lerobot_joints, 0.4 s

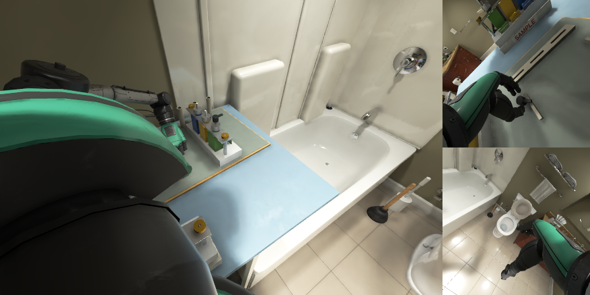R joints 97 72 -42 93 81 -107 16, 423 -420 512, 0 0 -100, 100 0 0, 96, tips 15 -12 123, 21 106 124, 4 106 125, -13 107 122, -28 104 102. L joints 64 92 -96 71 131 -85 -140, 234 565 43, 0 0 -100, 27 96 0, 31, tips 15 -24 124, 24 -69 125, 7 -70 126, -10 -41 66, -21 -39 59. Torso joints 351. Base. Head 50 42. Camera 68 64 554, 46 57 -69, 76 -65 -3
{"right_j1.pos": 96.6, "right_j2.pos": 71.9, "right_j3.pos": -41.9, "right_j4.pos": 93.1, "right_j5.pos": 81.0, "right_j6.pos": -107.5, "right_j7.pos": 15.7, "right_grip.pos": 100, "right_thumb_x.pos": 14.9, "right_thumb_y.pos": -12.0, "right_thumb_z.pos": 123.1, "right_index_x.pos": 21.1, "right_index_y.pos": 105.6, "right_index_z.pos": 124.2, "right_middle_x.pos": 3.9, "right_middle_y.pos": 106.3, "right_middle_z.pos": 125.3, "right_ring_x.pos": -12.6, "right_ring_y.pos": 106.7, "right_ring_z.pos": 121.6, "right_little_x.pos": -28.2, "right_little_y.pos": 104.4, "right_little_z.pos": 102.2, "left_j1.pos": 63.9, "left_j2.pos": 92.4, "left_j3.pos": -96.3, "left_j4.pos": 70.7, "left_j5.pos": 131.2, "left_j6.pos": -85.3, "left_j7.pos": -140.1, "left_grip.pos": 32, "left_thumb_x.pos": 14.8, "left_thumb_y.pos": -23.6, "left_thumb_z.pos": 124.3, "left_index_x.pos": 24.0, "left_index_y.pos": -69.3, "left_index_z.pos": 125.1, "left_middle_x.pos": 6.6, "left_middle_y.pos": -70.0, "left_middle_z.pos": 125.6, "left_ring_x.pos": -10.0, "left_ring_y.pos": -40.6, "left_ring_z.pos": 65.8, "left_little_x.pos": -21.2, "left_little_y.pos": -39.4, "left_little_z.pos": 59.2, "t1.pos": 351.5, "forward.pos": 0.0, "left.pos": 0.0, "turn_left.pos": 0.0, "pan.pos": 49.6, "tilt.pos": 42.1}

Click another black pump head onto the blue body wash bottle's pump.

{"right_j1.pos": 96.6, "right_j2.pos": 71.8, "right_j3.pos": -41.9, "right_j4.pos": 93.1, "right_j5.pos": 81.0, "right_j6.pos": -107.5, "right_j7.pos": 15.7, "right_grip.pos": 100, "right_thumb_x.pos": 14.9, "right_thumb_y.pos": -12.0, "right_thumb_z.pos": 123.1, "right_index_x.pos": 21.1, "right_index_y.pos": 105.6, "right_index_z.pos": 124.2, "right_middle_x.pos": 3.9, "right_middle_y.pos": 106.3, "right_middle_z.pos": 125.3, "right_ring_x.pos": -12.6, "right_ring_y.pos": 106.7, "right_ring_z.pos": 121.6, "right_little_x.pos": -28.2, "right_little_y.pos": 104.3, "right_little_z.pos": 102.2, "left_j1.pos": 62.8, "left_j2.pos": 91.0, "left_j3.pos": -97.1, "left_j4.pos": 69.3, "left_j5.pos": 132.2, "left_j6.pos": -83.9, "left_j7.pos": -141.3, "left_grip.pos": 32, "left_thumb_x.pos": 14.9, "left_thumb_y.pos": -24.2, "left_thumb_z.pos": 124.3, "left_index_x.pos": 24.0, "left_index_y.pos": -69.3, "left_index_z.pos": 125.1, "left_middle_x.pos": 6.5, "left_middle_y.pos": -70.1, "left_middle_z.pos": 125.6, "left_ring_x.pos": -10.0, "left_ring_y.pos": -40.6, "left_ring_z.pos": 66.0, "left_little_x.pos": -21.3, "left_little_y.pos": -39.5, "left_little_z.pos": 58.6, "t1.pos": 351.5, "forward.pos": 0.0, "left.pos": 0.0, "turn_left.pos": 0.0, "pan.pos": 49.5, "tilt.pos": 42.0}
